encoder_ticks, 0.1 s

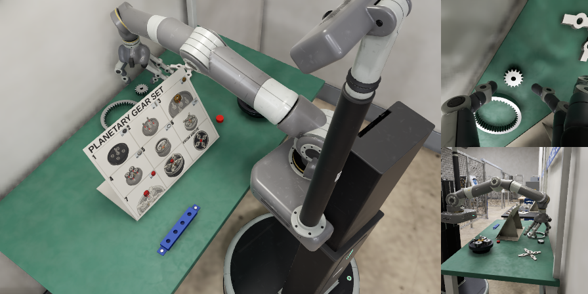R joints -21 65 -25 50 1 82 108, 787 139 71, 0 1 -100, -66 -75 0, 70, tips 0 -48 176, 30 123 159, 0 46 178, -30 124 157. Torso joints 797. Base. Camera -269 623 1199, 45 -37 -82, -65 -76 -1
1808,2788,1760,2613,2062,2984,3282,70,0,-48,176,30,123,159,0,46,178,-30,124,157,797,0,0,2048

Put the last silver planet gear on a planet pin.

1809,2793,1761,2609,2063,2982,3283,68,0,-45,176,30,125,156,0,44,178,-30,125,157,796,0,0,2048
